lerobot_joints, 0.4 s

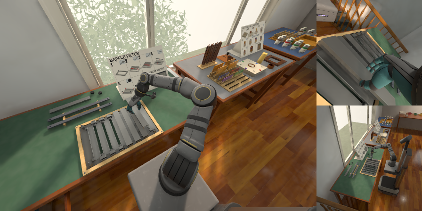R joints 64 61 78 96 -25 65 -79, 466 12 78, 0 -1 -100, -3 100 -1, 30, tips 13 17 104, 18 59 105, 3 60 105. Torso joints 483. Base. Camera 7 119 652, 56 -33 -76, -51 -86 0
{"j1.pos": 64.0, "j2.pos": 61.3, "j3.pos": 77.5, "j4.pos": 95.7, "j5.pos": -24.9, "j6.pos": 65.2, "j7.pos": -79.2, "grip.pos": 37, "thumb_x.pos": 12.8, "thumb_y.pos": 17.2, "thumb_z.pos": 104.4, "index_x.pos": 18.0, "index_y.pos": 59.2, "index_z.pos": 105.2, "middle_x.pos": 3.3, "middle_y.pos": 59.7, "middle_z.pos": 105.3, "t1.pos": 483.5, "forward.pos": 0.0, "left.pos": 0.0, "turn_left.pos": 0.0}

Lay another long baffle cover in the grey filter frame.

{"j1.pos": 52.0, "j2.pos": 56.4, "j3.pos": 78.0, "j4.pos": 105.5, "j5.pos": -24.9, "j6.pos": 50.0, "j7.pos": -63.5, "grip.pos": 19, "thumb_x.pos": 13.9, "thumb_y.pos": 27.7, "thumb_z.pos": 102.5, "index_x.pos": 17.7, "index_y.pos": 52.1, "index_z.pos": 103.6, "middle_x.pos": 3.4, "middle_y.pos": 55.7, "middle_z.pos": 104.2, "t1.pos": 483.3, "forward.pos": 0.0, "left.pos": -0.2, "turn_left.pos": 0.0}
